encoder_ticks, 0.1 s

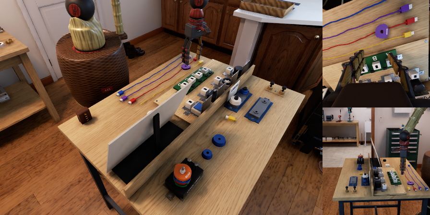R joints -53 13 35 92 0 40 -131, 357 435 101, 0 -1 -100, -7 100 -1, 72. Torso joints 263. Base. Camera 1081 -153 612, -64 35 -68, 49 87 -1
1442,2197,2442,3100,2044,2502,561,72,263,0,0,2048

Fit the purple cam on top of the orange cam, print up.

1390,2197,2470,3125,2046,2452,541,72,263,0,0,2048
